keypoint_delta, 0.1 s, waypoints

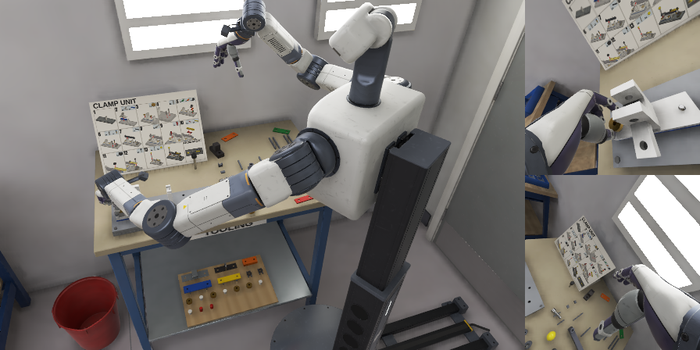R -107 553 1241, 0 100 0, -74 0 67, 96, tips 15 -12 123, 21 106 124, 4 106 125, -13 107 122, -28 104 102. L -485 952 973, -1 100 1, 55 1 -84, 5, tips 1 -33 125, 30 -61 126, 7 -44 70, -10 -41 62, -22 -41 56. Base. Camera 1015, 1 63 77, 100 -2 0

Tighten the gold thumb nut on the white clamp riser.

R500500500 L499501500507500493497500508t503507500i496493500m500500500r500499499l501500499 B500500500
